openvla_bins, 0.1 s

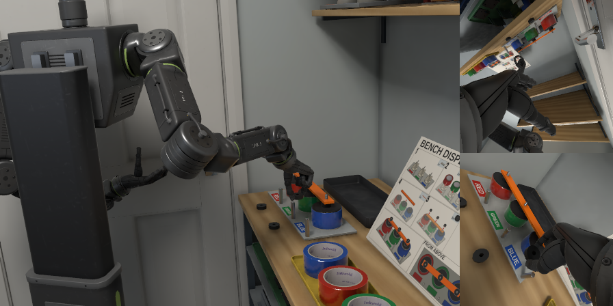R 183 113 1394, 8 96 26, 79 -22 57, 15, tips 12 21 104, 13 58 105, 5 38 53, -8 35 47, -18 35 43. L -228 12 1530, 39 -91 -9, -90 -40 15, 81, tips 13 10 103, 18 -89 104, 3 -90 105, -11 -90 102, -24 -88 86. Base. Camera 607, -7 -96 -27

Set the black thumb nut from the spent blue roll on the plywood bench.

122 142 130 128 130 128 0 128 128 128 128 128 128 128 128 128 128 128 128 128 128 128 128 128 128 128 128 128 255 128 128 128 128 128 128 128 128 128 128 128 128 128 128 128 128 128 128
